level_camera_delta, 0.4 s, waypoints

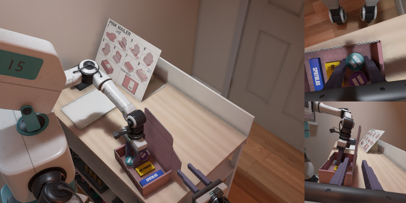R 128 1102 718, -55 14 82, 83 0 56, 40. L -92 1252 869, -12 99 -8, -56 0 83, 53. Base. Camera 1274, 0 71 70, 100 0 0

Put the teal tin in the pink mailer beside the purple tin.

R500500500 L500501500500500500510 B500500500
